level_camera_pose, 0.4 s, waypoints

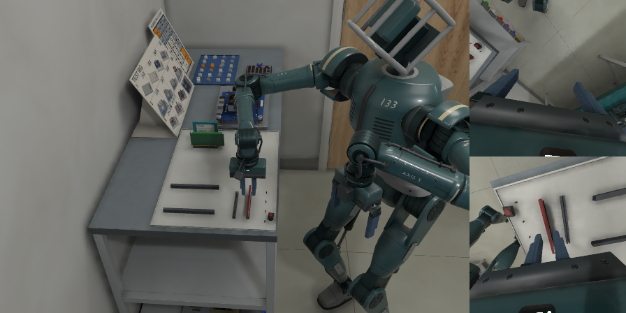R 4 992 1088, 0 100 0, -100 0 9, 22. L 250 802 775, 0 100 0, 50 0 -87, 110. Base. Camera 1916, -3 62 79, 100 4 0
R501748522500600500400500509022 L563700444500600500550500413110 B500500500

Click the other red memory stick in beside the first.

R501756522
